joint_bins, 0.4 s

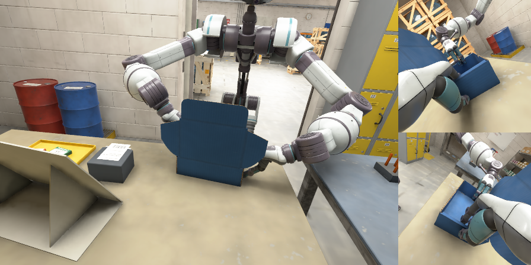R joints 86 45 -69 92 100 -67 -55, 710 -131 67, 0 1 -100, -4 100 1, 3, tips 22 41 153, 33 65 154, 6 66 153. L joints 72 43 -58 84 117 -58 -74, 726 103 28, 2 -40 -91, -4 91 -40, 4, tips 22 -47 150, 29 -72 153, 6 -72 154. Torso joints 460. Base. Camera 1394 99 498, -87 -23 -44, -28 96 6

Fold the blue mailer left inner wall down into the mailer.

128 128 128 128 128 128 128 0 128 128 128 128 128 128 128 128 128 122 127 133 122 143 126 113 0 128 128 128 128 128 128 128 128 128 128 128 128 128
